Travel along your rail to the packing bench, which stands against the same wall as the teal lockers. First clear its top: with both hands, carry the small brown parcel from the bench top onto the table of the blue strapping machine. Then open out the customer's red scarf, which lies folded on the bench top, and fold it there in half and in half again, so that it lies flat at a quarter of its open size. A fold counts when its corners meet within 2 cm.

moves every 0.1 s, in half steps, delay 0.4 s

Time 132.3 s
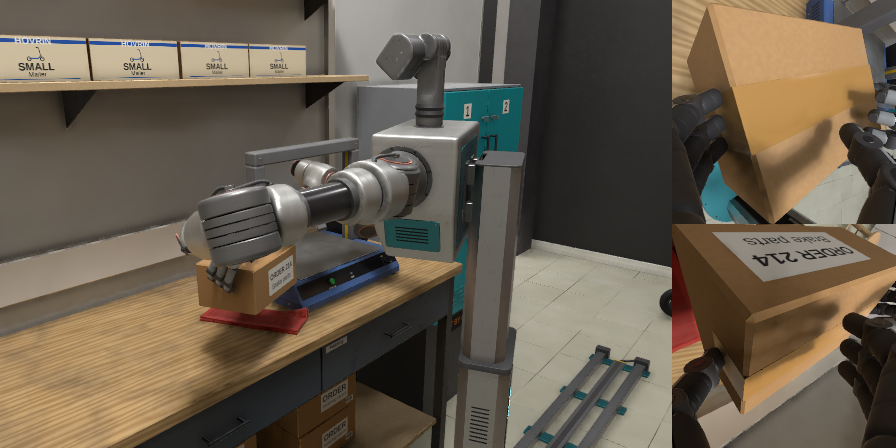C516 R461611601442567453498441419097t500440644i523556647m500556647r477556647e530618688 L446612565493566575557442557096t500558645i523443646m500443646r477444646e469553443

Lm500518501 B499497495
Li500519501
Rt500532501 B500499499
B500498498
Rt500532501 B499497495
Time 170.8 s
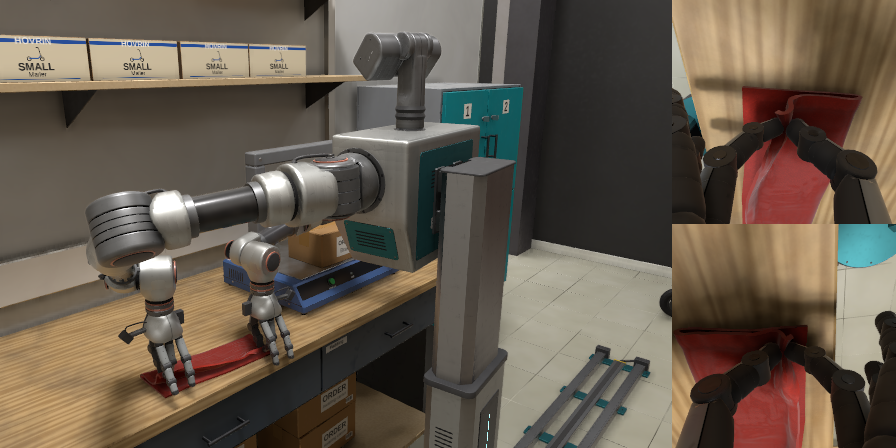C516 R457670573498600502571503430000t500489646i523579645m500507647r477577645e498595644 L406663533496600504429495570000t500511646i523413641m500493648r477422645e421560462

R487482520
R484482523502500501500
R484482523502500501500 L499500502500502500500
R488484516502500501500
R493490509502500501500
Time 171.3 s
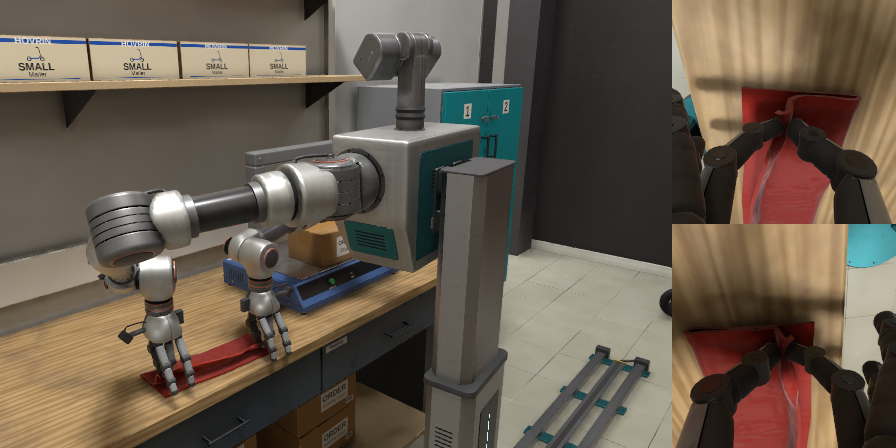C516 R455667576497600503571504430000t500489646i523579645m500507647r477577645e497593645 L406663533496600504429495570000t500511646i523413641m500493648r477422645e421560462

R496496505
hold
hold
hold
R494492508502500501500 L492492507500500503500
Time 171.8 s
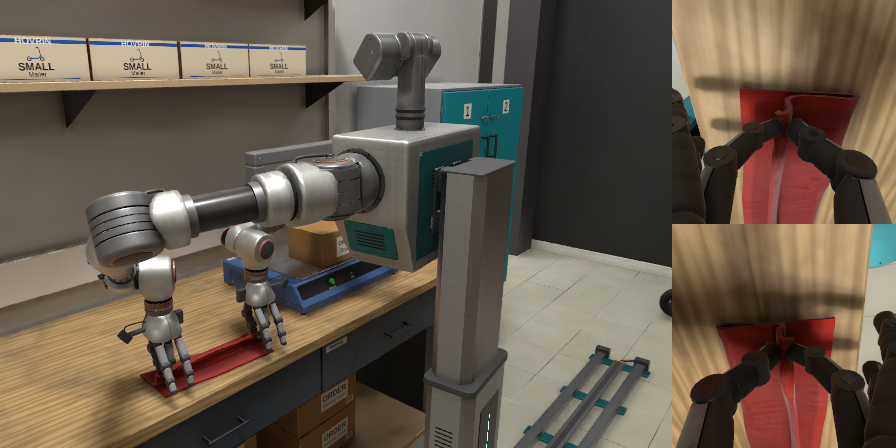C516 R452663580496600504571506430000t500489646i523579645m500507647r477577645e497590648 L406663533496600504429495571000t500511646i523413641m500493648r477422645e421560462

R485482516503500502500 L483482515502500504500
R473470527505500506500 L473470527506500505500
R463458537507500508500 L464460536508500506500
R458452541508500509500 L457452542508500509500e490482515
R456452544508500509500 L456452544508500509500e489480517
R456460544509500507500 L456462544508500509500
R457476542508500506500 L457476545507500508500
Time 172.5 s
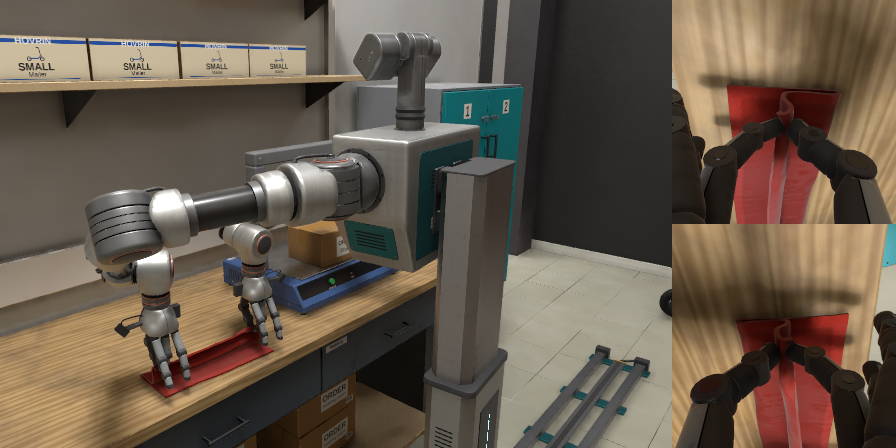C516 R447658585493599507571510430000t500489646i523579645m500507647r477577645e496585650 L401658538493600507430490570000t500511646i523413641m500493648r477422645e420559464

R458504541506500505500 L458504541505500504500
R458530541 L459530539503500502500
R462544536500500500500 L462542536
R467544533497500500500 L466544534498500499500
R469542529496500499500 L471542531497500498500
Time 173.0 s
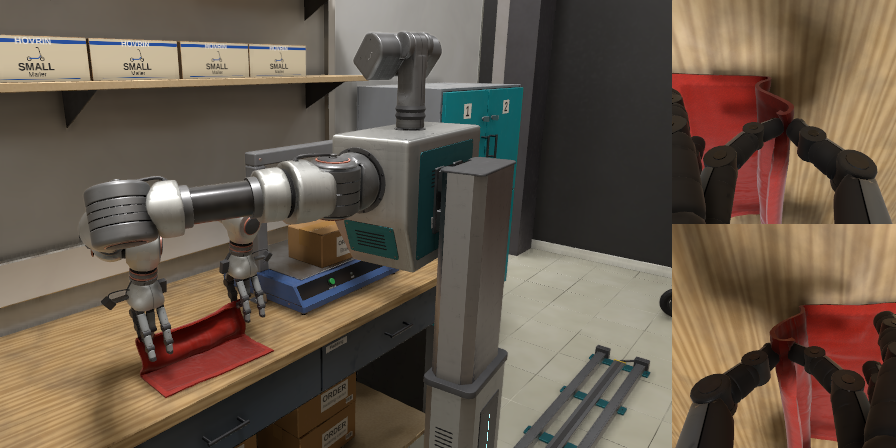C516 R435648597486598514570520431000t500489646i523579645m500507647r477577645e494578653 L389648550486598513431481569000t500511646i523413641m500493648r477422645e416557471

R472538529495500496500 L472538529497500498500
R475534526495500496500 L473534527497500498500
R476530524497500498500 L476532524497500498500
R480524520498500499500 L482524516497500498500
R486516512 L489514511
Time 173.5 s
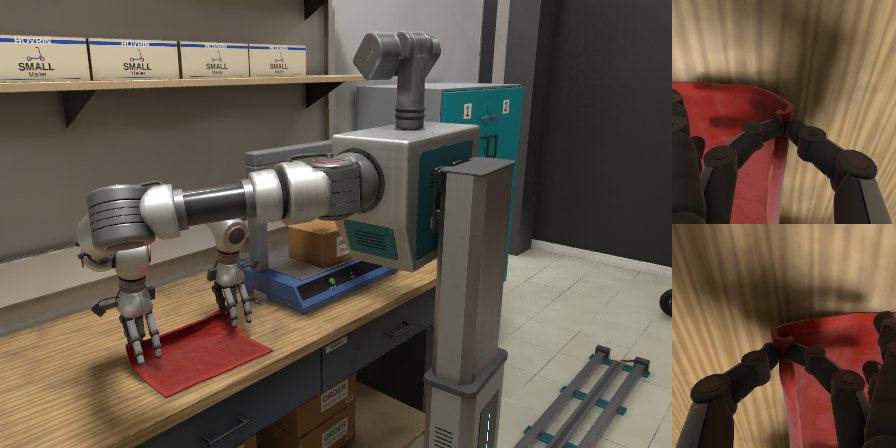C516 R426659606487598513570519431000t500489646i523579645m500507647r477577645e495582651 L380659559487598513430482570000t500511646i523413641m500493648r477422645e412562483

L495506506
R500500500
hold
hold
hold
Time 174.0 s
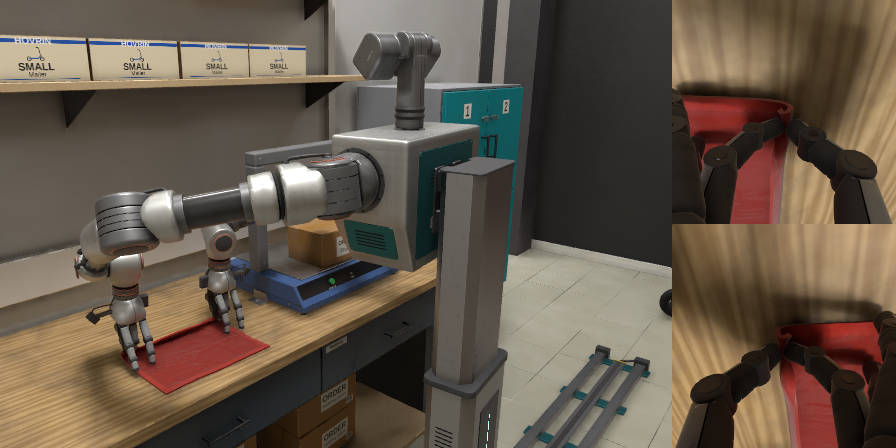C516 R420666611490599510570514430000t500489646i523579645m500507647r477577645e495586646 L374667565490599510430486570000t500511646i523413641m500493648r477422645e410567494

hold
R500498500498500499500t500518490i500504498m500472483r500505498 L498498499t500481490i500496497m500528483r500496498
R500496500t500505496i500513493m500491494r500515492 Lt500495496i500492494m500509493r500487493
Rt500493499i500518489m500508499r500520489 L500498500t500507499i500486489m500492499r500483490
R500498500t500490499i500515490m500512499r500517489 L502498501t500510499i500487490m500488499r500486491
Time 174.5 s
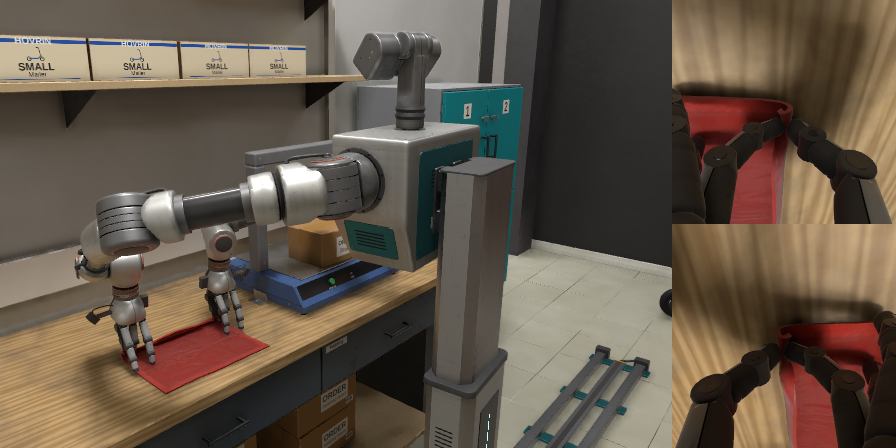C516 R420666611489599510570515430000t500489646i523579645m500507647r477577645e495586647 L374667565490599510430486570000t500511646i523413641m500493648r477422645e410567494

R500496500t500489500m500513500r500512491 L501496498t500511500m500488500r500488491
R502492497502500501500t500494500i500505496m500508500 L502492497t500507500m500493500r500491492e498488499
R508486493i500504496m500502500 L506486495t500503500i500493494m500498500
R513476487502500501500i500504496 L511476489502500501500i500496496
R519470482i500504496 L520468480i500496496
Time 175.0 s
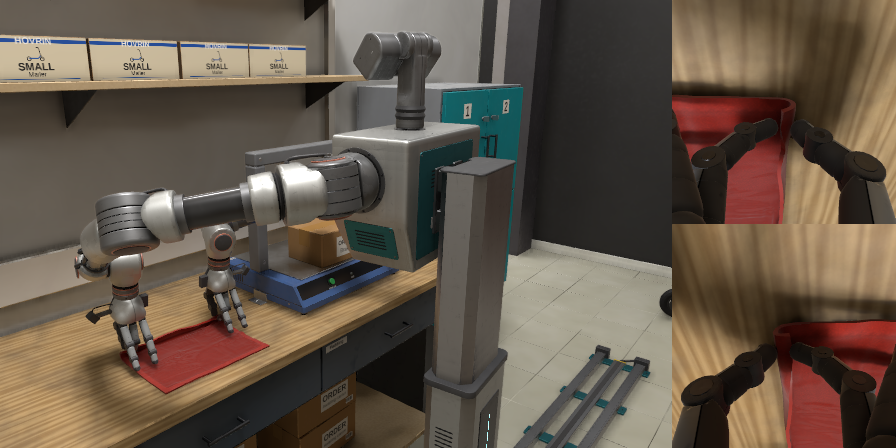C516 R420666611490599510570514430018t500481644i523597634m500517646r477599632e495586647 L374666565490599510430486570018t500518645i523403634m500483646r477404635e410567493

R531470471i500502498 L530470468t500499500i500498498r500499500
R542476459498500499500 L539478460498500499500
R551490448495500496500 L551490451495500496500
R557502443495500494500 L558502442495500494500
R562508440493500492500i500505495 L561508438493500492500
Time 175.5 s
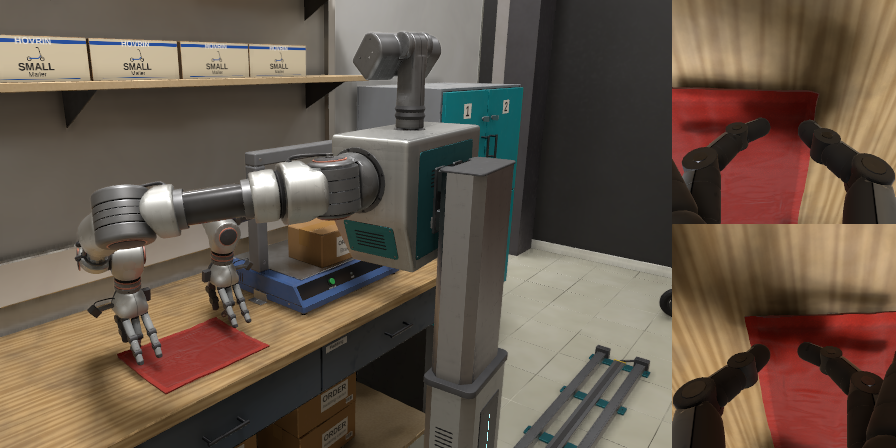C516 R425659607489599511570516430022t500479644i523599633m500519646r477602630e495583651 L379659560489599511430485570023t500521645i523398629m500481646r477397629e411562486

R563510435493500492500 L564508438493500492500
R565510436493500492500 L565508436492500491500e520490455
R564510438492500491500 L562510437492500491500e522494456
R556510445493500492500 L556510445493500492500e523502457
R547508453495498494500 L547508453495500494500e520498465
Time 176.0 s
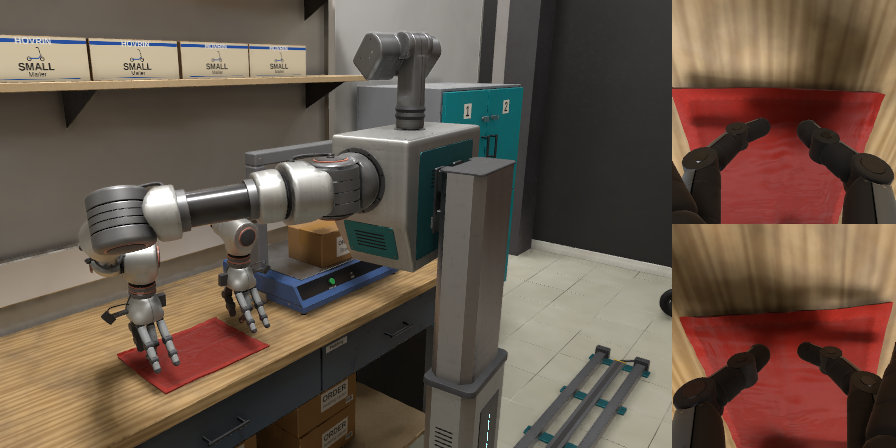C516 R441659591493600506571509430022t500479644i523598634m500519646r477602630e496586651 L395659544493600506430491570022t500520645i523397629m500481646r477397629e417560471

R533506467497498495500 L533506465495500496500e515498474
R520504480498500496500 L522504479497500498500
R510502490 L509502492
hold
L500500500
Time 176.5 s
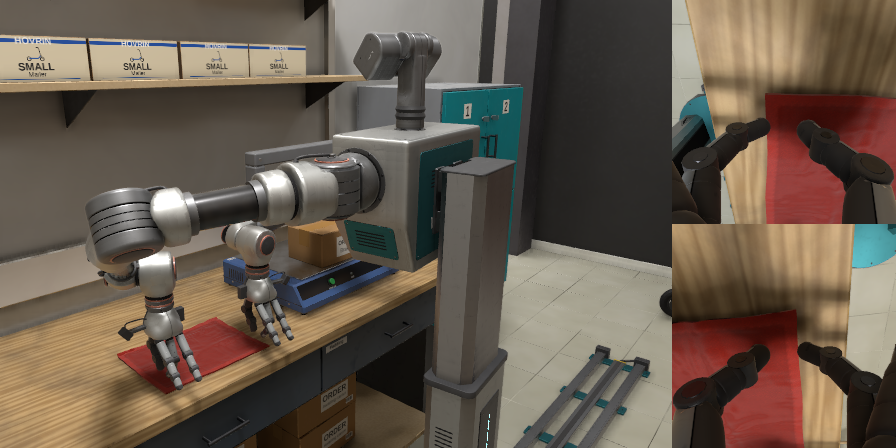C516 R455661577499600501572502430022t500479644i523598633m500519646r477602630e497590648 L409661530499600501429499571022t500520645i523397629m500481646r477398629e422559460

hold
hold
hold
R495512506500500503500 L496512505
R491524511502498504500 L495524509503498502500
R490534513503498502500 L495532509
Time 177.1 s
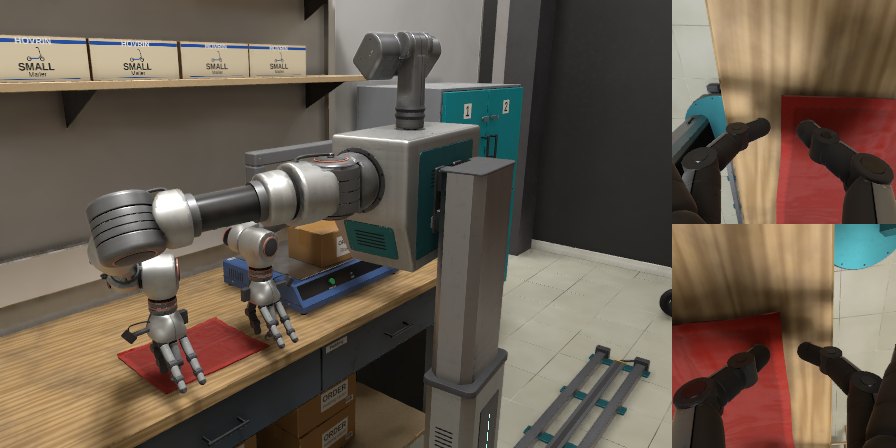C516 R456661576500600501571501430022t500479644i523598633m500519646r477602630e497591647 L410662529499600500429500571022t500520645i523397629m500481646r477398629e423559459

R490536513503498502500 L497536508503498502500
R495530506 L498532503
R500520503 L499520502
R500510500 L500508500
R500502500
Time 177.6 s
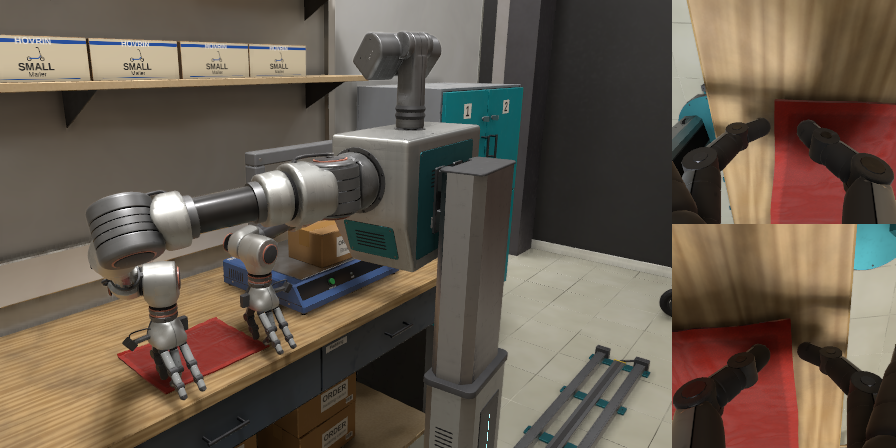C516 R454668578497600502572504431022t500479644i523598633m500519646r477602630e498593647 L409668530498600502428497570022t500520645i523397629m500481646r477398629e421562463

Rt500501500m500497499 Lt500501501
Rt500505499i500502498m500492498r500498502
Rt500509497i500499501m500487495r500495505 L500502500t500499500m500502500
Rt500515495i500498502m500479491r500494505 Lt500496500m500504500
Rt500519492i500497503m500475487r500493505
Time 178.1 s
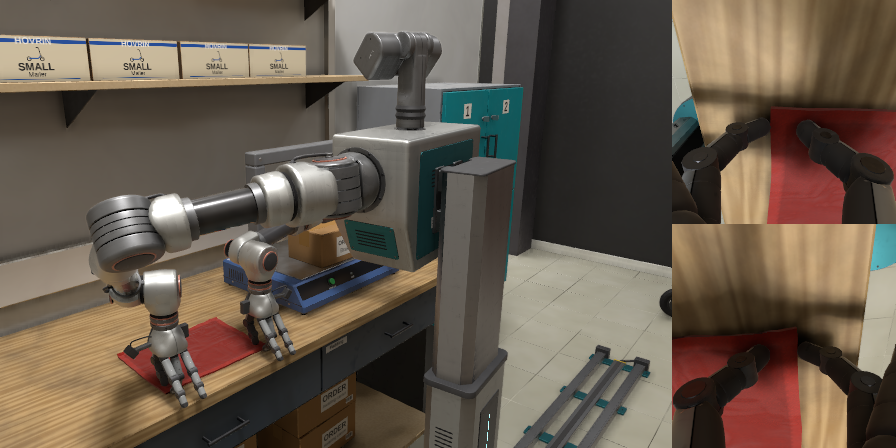C516 R454671578497600503572504431022t500479644i523598633m500519646r477602630e498594646 L409671531497600502428497570022t500520645i523397629m500481646r477398629e421563463

Rt500516493i500495503m500480490r500494505 Lt500496500m500504500
Rt500515494i500495504m500482491r500493505 Lt500496500m500504500
Ri500497502m500483491r500493504 Lt500496500m500504500
Rt500514494m500482491r500495503 Lt500496500m500504500
Rt500515493r500494503 Lt500496500m500504500
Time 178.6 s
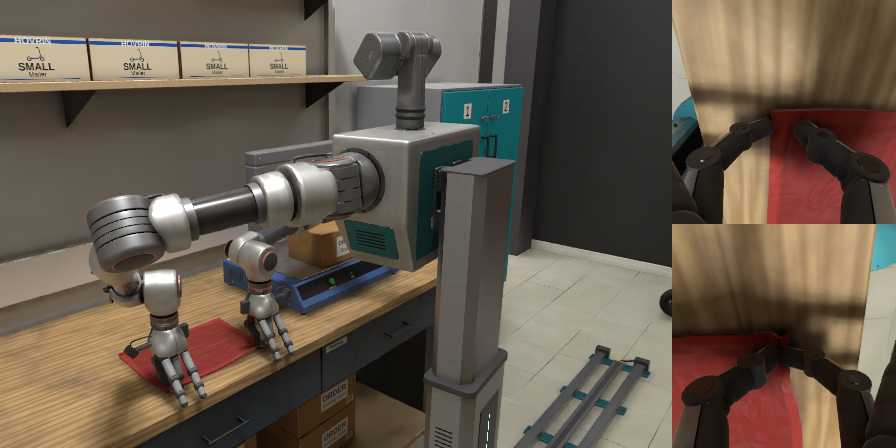C516 R454671578497600503572504431000t500490641i523594636m500503641r477595635e498594646 L409671531497600502428496570016t500517645i523397629m500484646r477398629e421563463

Ri500498501m500480489r500493504 Lt500496500m500504500
Lt500496500m500505500
Rt500516492i500497502r500495503 Lt500496500m500505500
Ri500497502 Lt500496500m500505500
Lt500501500m500506499
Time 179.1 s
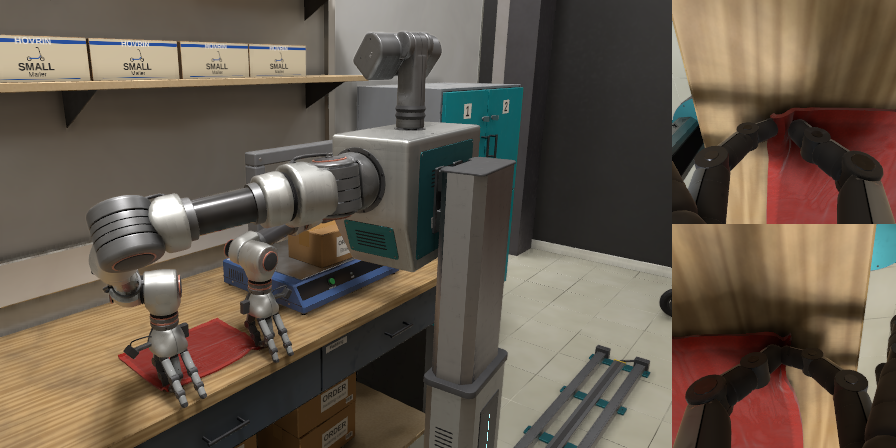C516 R454671578497600503572504431000t500491642i523589640m500503642r477584642e498594646 L409671531497600502428496570004t500512644i523397629m500490646r477398629e421563463

Ri500499500m500479488 Lm500507499
Lt500496499i500501501m500508497
Ri500499500 Lt500487495i500505504m500519490r500502502
Ri500497501r500500499 Lt500479490i500506505m500529482r500506505
Ri500496502 Lt500476488i500506505m500533478r500508506
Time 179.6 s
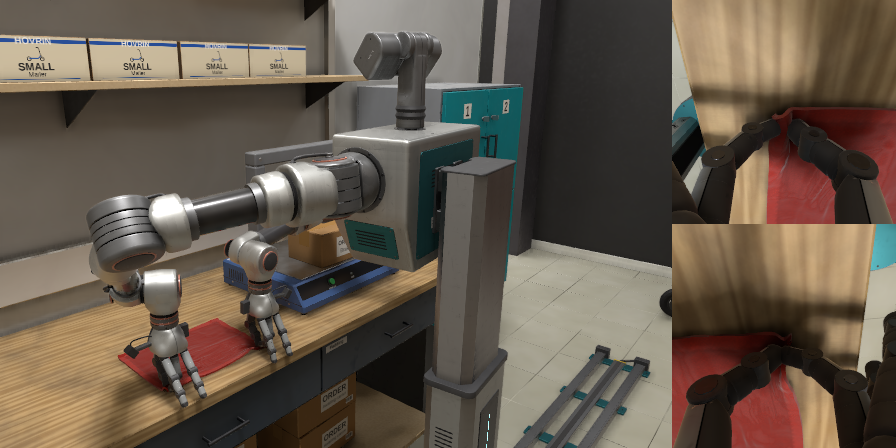C516 R454671578497600503572504431000t500491642i523585643m500503642r477580645e498594646 L409670531497600502428496570002t500512645i523397629m500493648r477398629e421563463

Ri500496502r500499500 Li500506505r500507505
Ri500496502 Li500506505r500506505
Rr500499501 Li500507505r500507504
Li500507504r500507504
Li500506504r500507504
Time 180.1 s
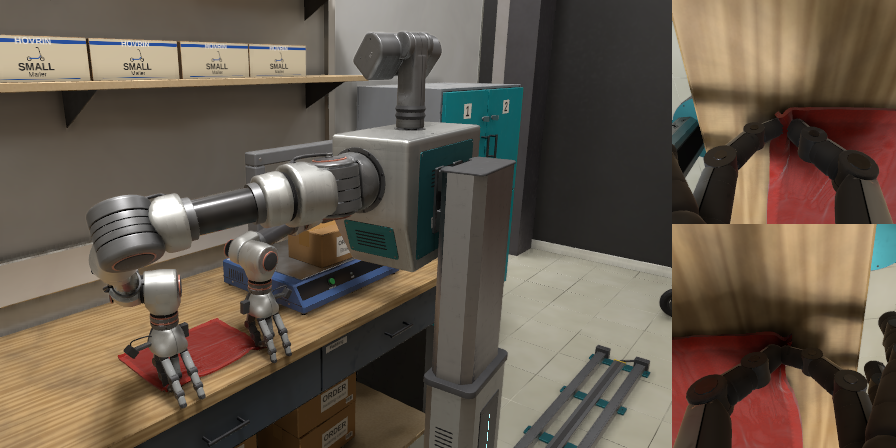C516 R454671578497600502572504431000t500491642i523581644m500502642r477579644e498594646 L409670531497600502428496570000t500511645i523404635m500493647r477405636e421563463

Ri500499500 Li500507504r500507504
Li500507504r500507504
Li500504502r500506503
Li500503501r500504502
Li500503501r500503501
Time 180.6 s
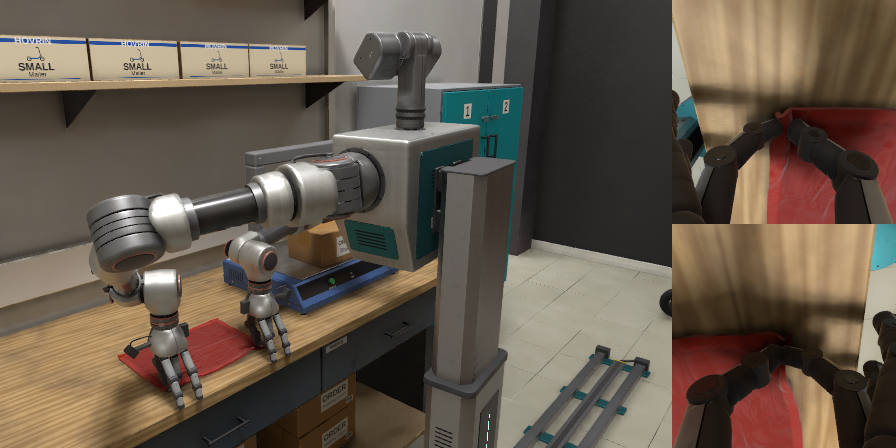C516 R454671578497600503572504431000t500491642i523578645m500502642r477578645e498594646 L409670531497600502428496570000t500511645i523414641m500493647r477415642e421563463

Li500503501
Li500503501
hold
Rt500516492
Rt500510495i500507497m500487493r500506497
R500498500t500498500i500514492m500503501r500517490
R500494500t500490502i500520487m500515504r500517490
R498492499t500489502i500516489m500517504r500513491
R497488500m500517504r500510492
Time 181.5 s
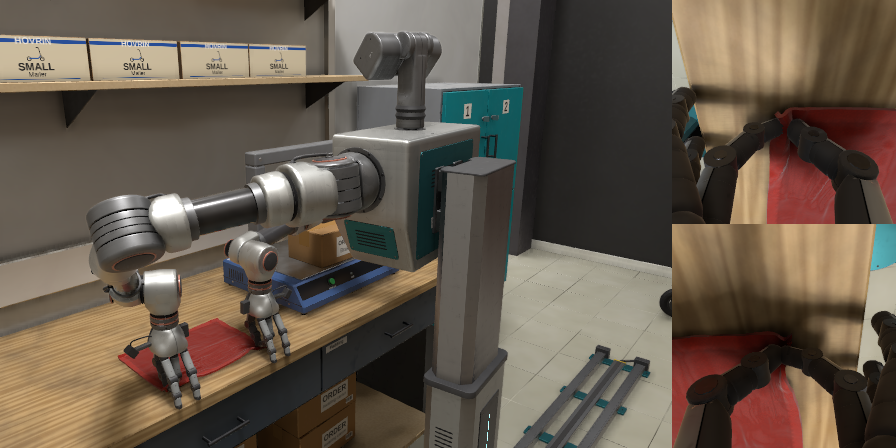C516 R454671578497600503572504431000t500491642i523578645m500502642r477578645e498594646 L409670531497600502428496570000t500511645i523422645m500493647r477422645e421563463

R499486502t500495501i500505496m500512502r500508493
R499496502i500504497m500503501
R499508502m500498500
R500512500
R500510500
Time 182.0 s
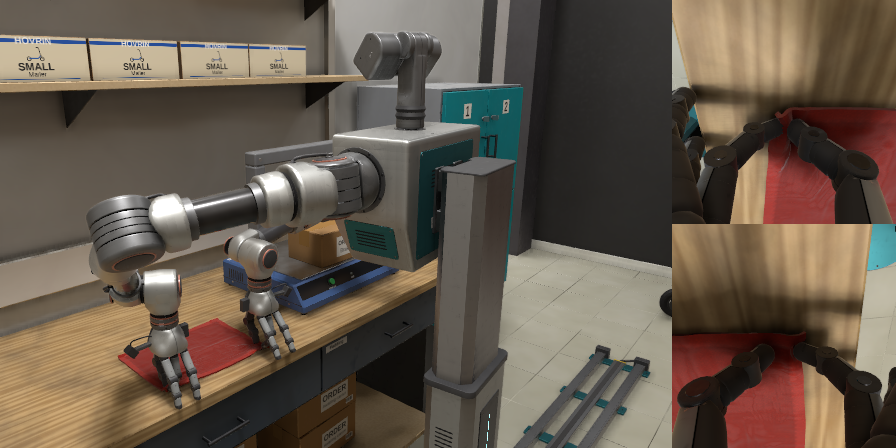C516 R454668579497600502572504431021t500481644i523599632m500520647r477599632e498593647 L409670531497600502428496570000t500511645i523422645m500493647r477422645e421563463

R498508499
R498506499m500499500
R500504500
hold
hold
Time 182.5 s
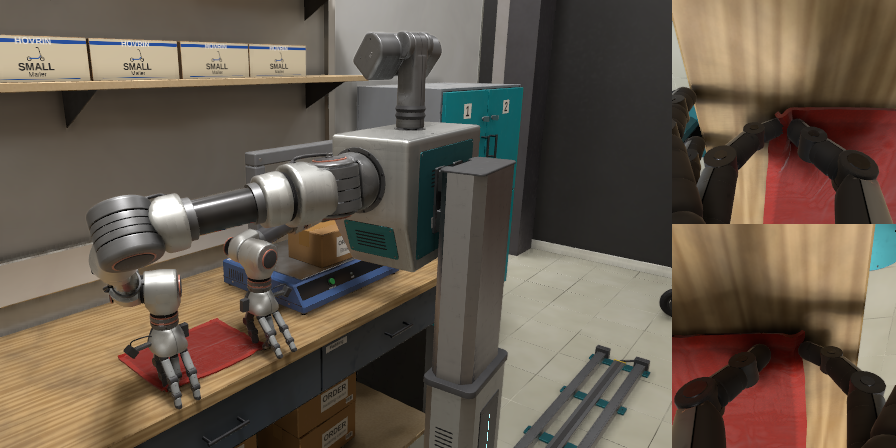C516 R454670579497600503572504431022t500480645i523602629m500520647r477603629e498594646 L409670531497600502428496570000t500511645i523422645m500493647r477422645e421563463

Rt500502500m500497500
Rt500504500m500495500
Rm500495500
Rt500504500m500494500
Rt500504500m500494500
Rt500504500m500494500
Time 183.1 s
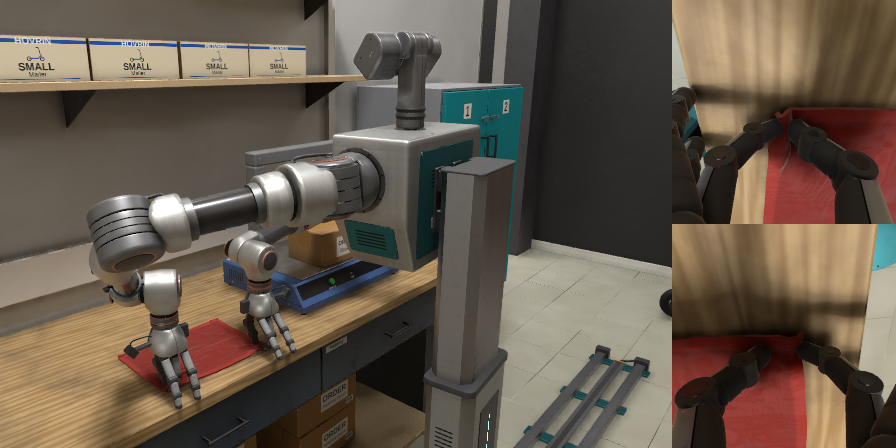C516 R454671579497600503572504431018t500481645i523602629m500517647r477603629e498594646 L409670531497600502428496570000t500511645i523422645m500493647r477422645e421563463

Rt500504500m500494499
Rt500504500m500494499
Rt500504500m500494500
Rt500505500
Rt500505500m500493499
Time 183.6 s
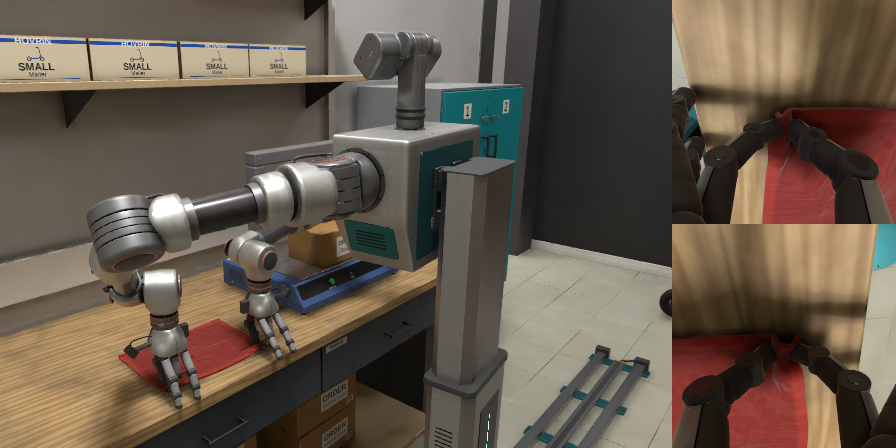C516 R454671579497600503572504431005t500486645i523602629m500509647r477603629e498594646 L409670531497600502428496570000t500511645i523422645m500493647r477422645e421563463

Rt500505498m500492496r500499501
Rt500514494i500496504m500479489r500496504
Rt500522489i500494505m500468480r500494505
Rt500524487i500494505m500465477r500494505
Ri500494505r500494505
Ri500494505r500494505
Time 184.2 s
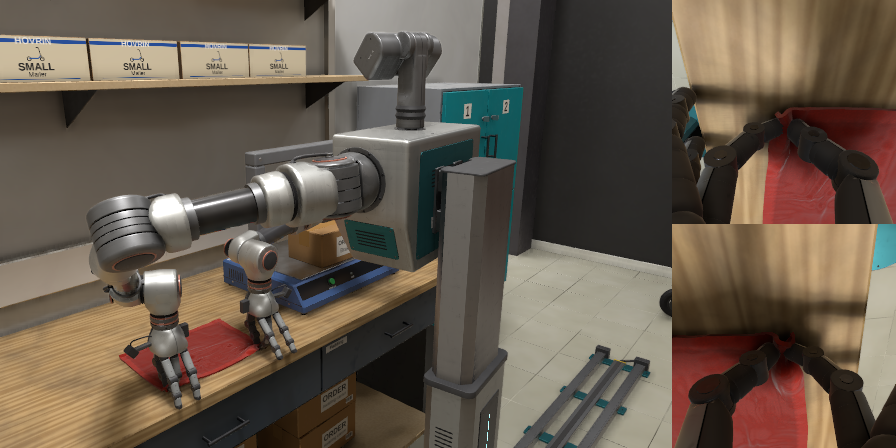C516 R454670579497600503572504431001t500487646i523602629m500507648r477602629e498594646 L409670531497600502428496570000t500511645i523422645m500493647r477422645e421563463

Ri500493505r500493505
hold
hold
Ri500496502r500496503
Ri500496503r500495503
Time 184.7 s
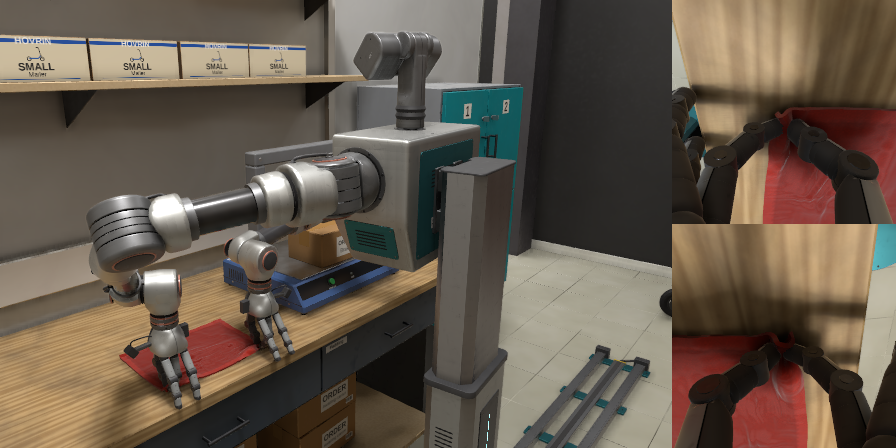C516 R454670579497600503572504431000t500488645i523592638m500506647r477592638e498594646 L409670531497600502428496570000t500511645i523422645m500493647r477422645e421563463

Ri500495503r500497502
Ri500497502r500499500
Ri500500499r500499500
Ri500500499
Ri500499500r500497502
Ri500495502r500496502
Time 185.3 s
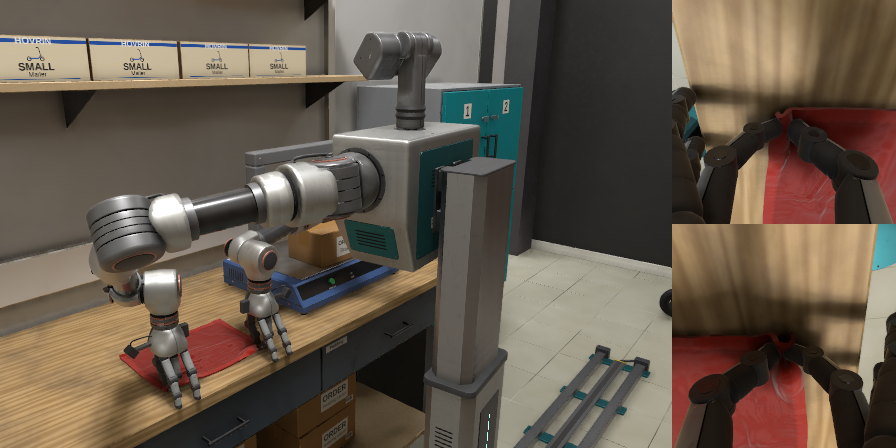C516 R454670579497600503572504431000t500488645i523585643m500506647r477586642e498594646 L409670531497600502428496570000t500511645i523422645m500493647r477422645e421563463

R496498502i500494503 L496500502
R492492507r500499500 L492494507
R486486512r500498500 L486486512502498501500
R483480515502500501500r500498501 L482478516
R484476518i500499500r500497501 L481474518
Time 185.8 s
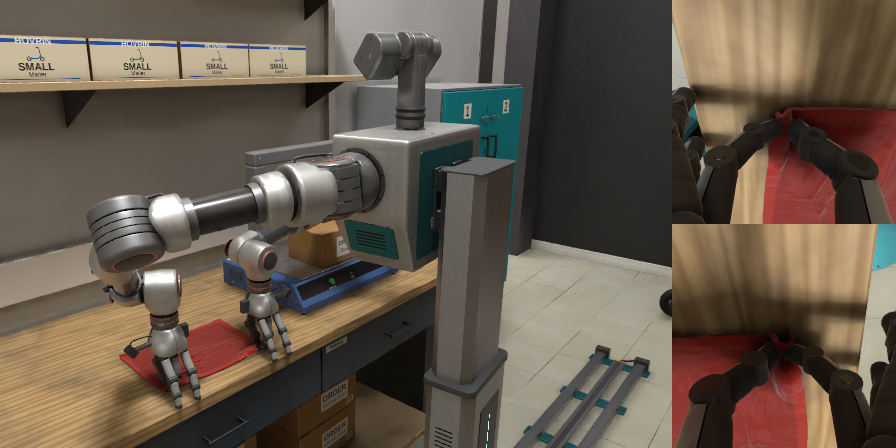C516 R454670579497600503572504431000t500488645i523582643m500506647r477582644e498594647 L409670531497600502428496570000t500511645i523422645m500493647r477422645e421563464

R482476519502500501500 L481476518
R486482515 L486482515500502503500
R491490508 L491488508
R495494503 L496494505500500500500
L499500502
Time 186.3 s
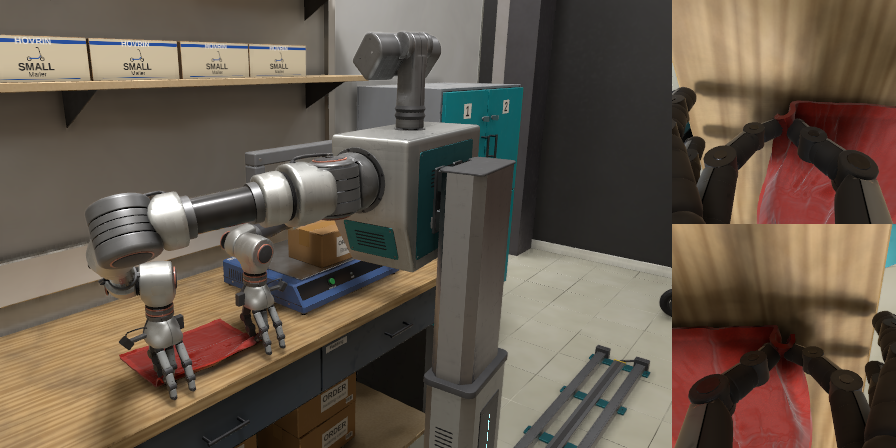C516 R451666582496600503572505431000t500488645i523578645m500506647r477579645e498591648 L406666534497600503428496569000t500511645i523422645m500493647r477422645e420561465

hold
L500500500
hold
hold
hold
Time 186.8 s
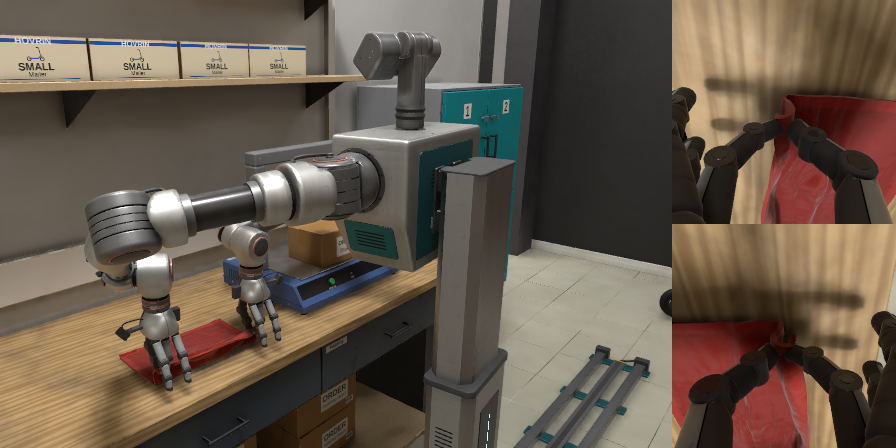C516 R448663584496600504572505431000t500488645i523577645m500506647r477577645e497589649 L403663536496600503428495569000t500511645i523422645m500493647r477422645e419561466

R494492505503500502500 L492492507502500501500
R485480513503500505500 L485480513505500504500e499490502
R474464523505500506500 L473464525507500508500e496482505
R466454534508500509500 L466452534508500509500
R461448540510500510500 L459448539510500510500
R457450542510500510500 L455452541510500510500
R455474541508500506500 L455474541507500508500
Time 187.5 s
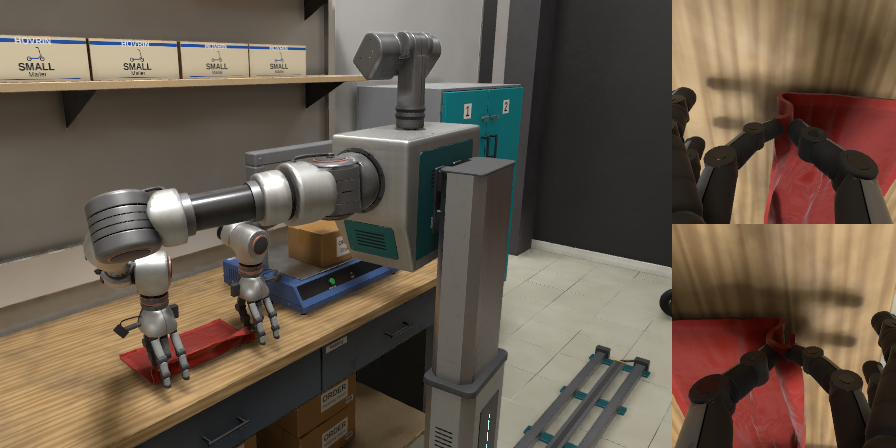C516 R446660586494600505572508431000t500488645i523577645m500506647r477577645e496586651 L401660538494600505428492569000t500511645i523422645m500493647r477422645e419559466

R456502540505500504500 L455502541503500505500
R458528541 L457530542502500501500
R458548541500500500500 L459548539
R462552536498500499500 L463552534498500499500
R468548531497500498500 L467548530497500498500
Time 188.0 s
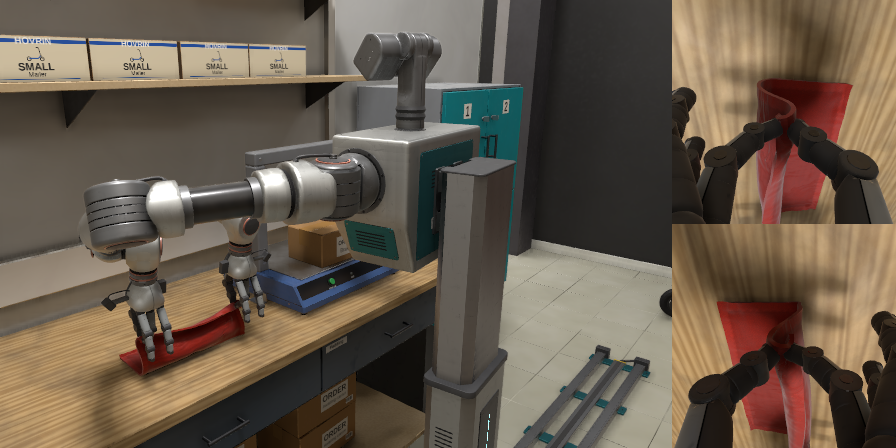C516 R435650597486598513571519432000t500488645i523577645m500506647r477577645e495578653 L389650550486598513429481568000t500511645i523422645m500493647r477422645e416557471

R472540526497500498500 L472540526497500498500
R474534523497500498500 L474534523497500498500
R481526518497500498500 L481526518497500498500e493512538
R489518511 L489518511
R494508505 L492506507
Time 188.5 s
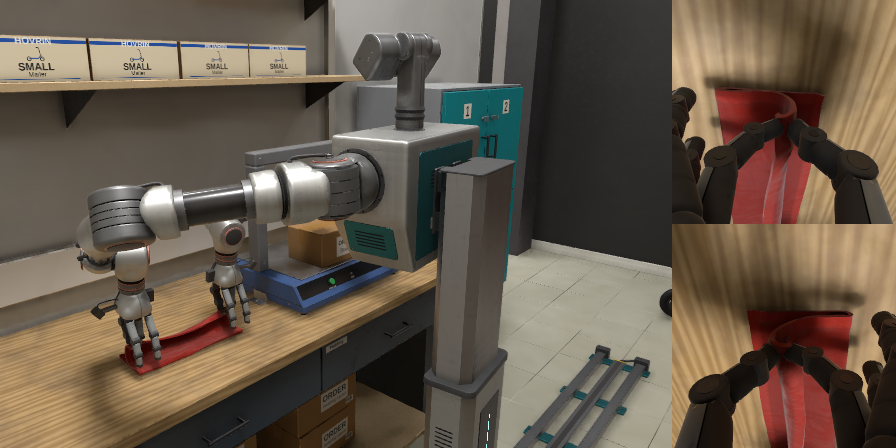C516 R425660607488598512571517432000t500488645i523577645m500506647r477577645e495583650 L379661559488599512429483568000t500511645i523422645m500493647r477422645e412563484

hold
hold
hold
Rt500523488 Lt500477488
R500498500t500516492i500507497m500476485r500507497 Lt500485492i500493497m500523486r500494497
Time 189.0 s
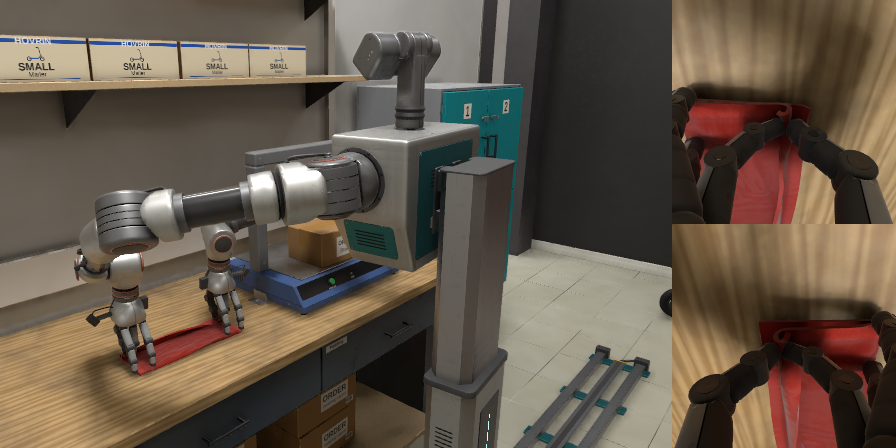C516 R420667611490599510572514432000t500488645i523577645m500506647r477577645e495586646 L375667563490599509429486569000t500511645i523422645m500493647r477422645e410566493

R500496500t500502497i500517491m500496495r500517491 L500498500t500501497i500483491m500502495r500486492
Rt500492499i500519489m500511499r500519489 Lt500511500i500481489m500487499r500481489
R500498500t500490500i500515490m500513500r500515490 L500496500t500514500i500485490m500484500r500485490
R500496500t500490501i500510492m500514501r500510492 L500496500t500513501i500491493m500484501r500489492
R499492502t500495501i500506494m500507501r500506494 L499492502498504499500t500506501i500495495m500493501r500493494
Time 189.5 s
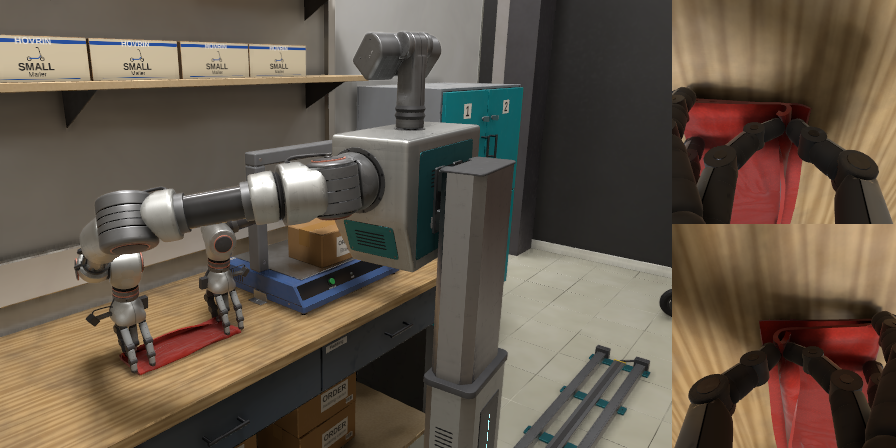C516 R420666611490599510572514432000t500488645i523581643m500506647r477581644e495586646 L375667563489599509429486569000t500511645i523418643m500493647r477419644e410566493

R498486503t500499500m500501500 L498486503498508499500t500502500i500496496
R501476506i500502498 L495478503497514498500m500501500
R507468508500502500500 L494476505498522496500i500498498
R514464511500506500500r500501500 L495478503498528496500
R523464513502508501500r500500501 L497482500498532499500
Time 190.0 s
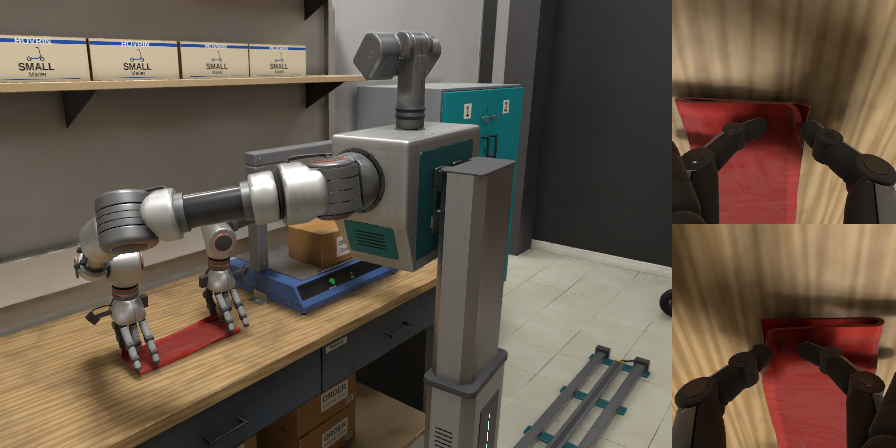C516 R420665611490599510572515432023t500479645i523601631m500520647r477601631e495585647 L374665563490599509430487570029t500524645i523400632m500477647r477399630e410565493

R536466513502510501500r500500501 L501490498498534499500
R543470513502512501500 L502498497500534500500i500497498
R546472513503512500500 L502502497500534500500
R547472511503514500500r500501499 L504502495500534500500i500496496
R546472513503514500500r500502498 L502502494500532500500i500497497
